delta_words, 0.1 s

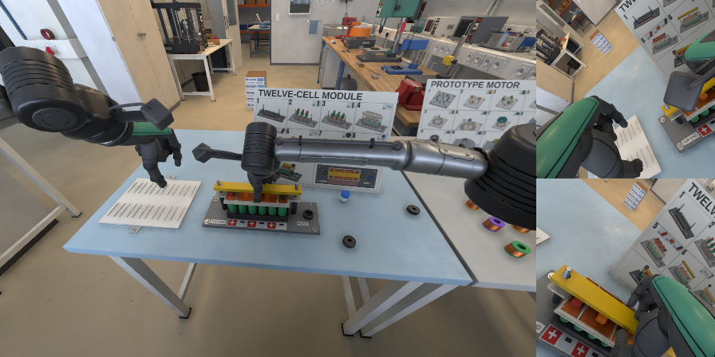R -29 357 353, -3 100 -1, 7 1 100, 22, tips 17 21 107, 17 73 107, 6 43 74, -10 41 66, -21 39 59. L -211 255 313, -4 100 2, -10 2 -99, 33, tips 15 -14 125, 15 -80 126, 6 -43 74, -10 -40 66, -22 -39 60. Base. Head 6 35. Camera 451, -1 67 74, 100 1 0

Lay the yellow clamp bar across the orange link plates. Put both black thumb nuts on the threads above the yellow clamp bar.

R up 15 open 1t500500500i500500500m500501499r500500501l500500500 L right 0 open 1t500500500i500499500m500500500r500500500l500500500 B500500500 E500499
